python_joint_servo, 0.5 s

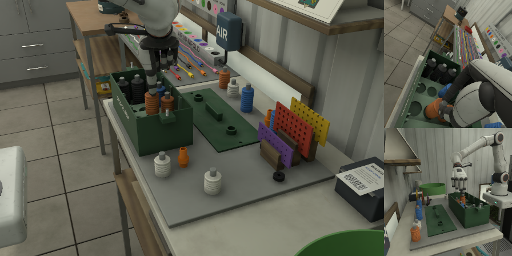R joints -5 10 107 25 68 -113, 552 185 157, 0 2 -100, 22 98 2, 2, tips 21 48 176, 23 79 178, 9 64 90, -14 61 79, -32 60 72. Torso joints 458. Base. Camera 321 -763 612, 30 80 -52, 94 -35 0
arm.servo_j([-0.093, 0.180, 1.867, 0.435, 1.193, -1.978])
arm.gripper.move(0.002)
arm.move_thumb(0.021, 0.048, 0.176)
arm.move_index(0.023, 0.079, 0.178)
arm.move_middle(0.009, 0.064, 0.090)
arm.move_ring(-0.014, 0.061, 0.079)
arm.move_little(-0.032, 0.060, 0.072)
torso.move(0.458)
base.move(0.000, 0.000, 0.000)

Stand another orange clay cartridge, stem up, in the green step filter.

arm.servo_j([-0.093, 0.200, 1.903, 0.480, 1.139, -2.012])
arm.gripper.move(0.000)
arm.move_thumb(0.023, 0.060, 0.173)
arm.move_index(0.025, 0.068, 0.174)
arm.move_middle(0.009, 0.064, 0.089)
arm.move_ring(-0.014, 0.062, 0.079)
arm.move_little(-0.031, 0.060, 0.072)
